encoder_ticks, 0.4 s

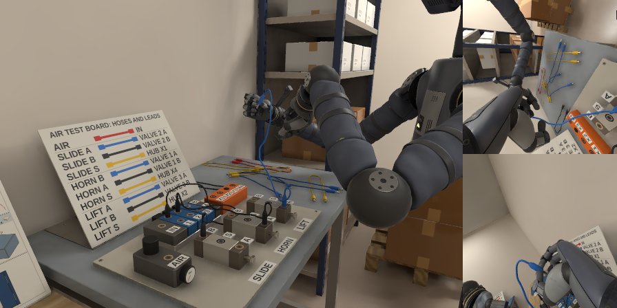R joints 34 33 -22 95 133 -41 -3, 563 -94 1137, -19 98 6, 89 15 44, 0, tips 17 35 106, 19 55 107, 7 45 63, -10 43 56, -22 42 51. L joints 60 35 -47 124 71 -72 -54, 489 26 1058, 70 -18 -69, 35 93 11, 13, tips 18 -28 106, 18 -67 108, 6 -44 74, -10 -40 66, -21 -39 59. Torso joints 676. Base. Camera 448 938 1251, 18 -95 -25, -98 -19 0
2435,2422,1800,3126,3567,1583,2012,0,17,35,106,19,55,107,7,45,63,-10,43,56,-22,42,51,2730,2449,1516,3455,2851,1228,1436,13,18,-28,106,18,-67,108,6,-44,74,-10,-40,66,-21,-39,59,676,0,0,2048

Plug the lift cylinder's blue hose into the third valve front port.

2435,2422,1800,3126,3567,1582,2012,0,20,54,95,24,36,92,7,45,63,-10,44,55,-22,42,51,2803,2410,1524,3335,3015,1195,1185,12,18,-28,106,18,-66,108,6,-43,74,-10,-40,66,-21,-39,59,676,0,0,2048
